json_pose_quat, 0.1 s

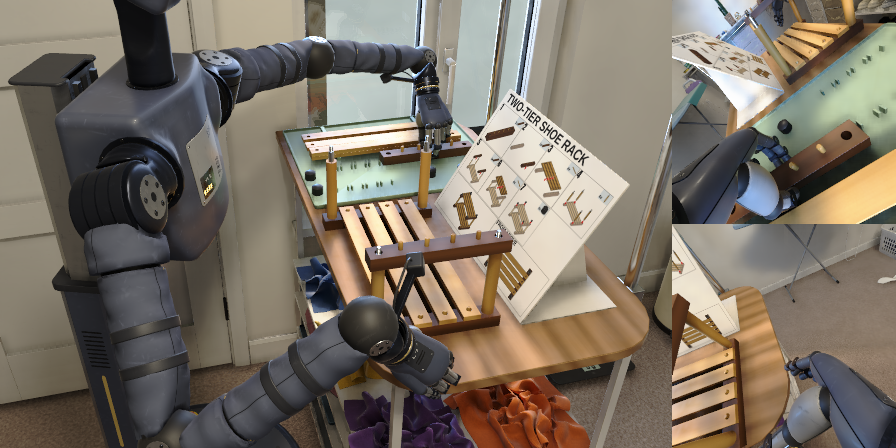R 481 -202 84, -19 73 -65, 89 -15 -43, 96, tips 15 -12 123, 21 106 124, 4 106 125, -13 107 122, -28 104 102. L 496 588 26, -1 -1 -100, -37 93 0, 31, tips 15 -24 124, 24 -69 125, 6 -70 125, -10 -40 65, -21 -40 59. Base. Camera 459 -968 806, -10 83 -55, 99 12 -1
{"right": {"position": [0.481, -0.202, 0.084], "rotation": [0.391, -0.745, -0.521, -0.144], "gripper": 0.096, "thumb": [0.015, -0.012, 0.123], "index": [0.021, 0.106, 0.124], "middle": [0.004, 0.106, 0.125], "ring": [-0.013, 0.107, 0.122], "little": [-0.028, 0.104, 0.102]}, "left": {"position": [0.496, 0.588, 0.026], "rotation": [0.005, 0.190, -0.982, 0.002], "gripper": 0.031, "thumb": [0.015, -0.024, 0.124], "index": [0.024, -0.069, 0.125], "middle": [0.006, -0.070, 0.125], "ring": [-0.010, -0.040, 0.065], "little": [-0.021, -0.040, 0.059]}, "base": [0.000, 0.000, 0.000]}

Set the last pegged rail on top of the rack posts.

{"right": {"position": [0.481, -0.203, 0.084]}, "left": {"gripper": 0.015, "thumb": [0.016, -0.037, 0.122], "index": [0.023, -0.062, 0.123], "middle": [0.006, -0.064, 0.123], "ring": [-0.010, -0.040, 0.063], "little": [-0.021, -0.040, 0.056]}}
